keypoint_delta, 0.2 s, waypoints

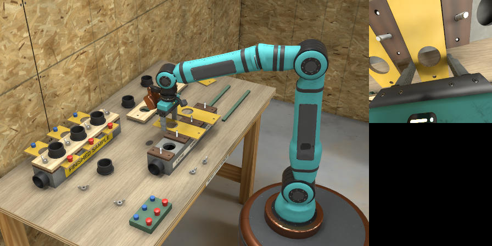R -72 1074 1602, 0 100 0, -49 0 -87, 78. Base. Camera 1157, 0 56 83, 100 1 0

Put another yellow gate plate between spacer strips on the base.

R500501500505500508495500491 B500500500
